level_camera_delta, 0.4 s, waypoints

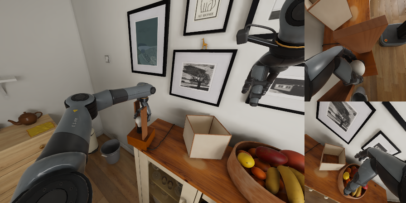R 311 115 298, 0 100 0, 59 0 81, 96, tips 17 -13 122, 29 106 123, 6 107 125, -18 107 121. L -86 406 589, -58 81 -7, -81 -58 6, 49, tips 18 -13 123, 26 -79 124, 6 -77 124, -13 -40 61. Camera 584, 0 41 91, 100 0 0

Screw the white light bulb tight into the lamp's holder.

R499500500 L500499500499500500499t500500500i500499500m500499500r500500498
